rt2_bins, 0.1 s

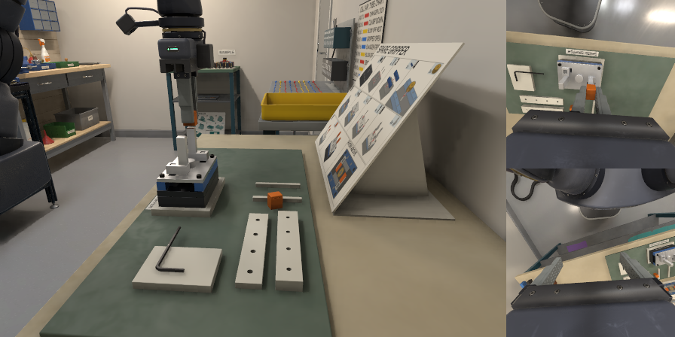R 274 -121 320, 0 0 -100, 0 100 0, 110. L 415 288 155, 0 0 -100, -22 97 0, 16. Base. Camera 693 -208 266, -29 89 -36, 95 31 -1

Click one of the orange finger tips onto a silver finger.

0 128 128 128 128 128 128 0 128 128 126 128 128 128 255 128 128 128
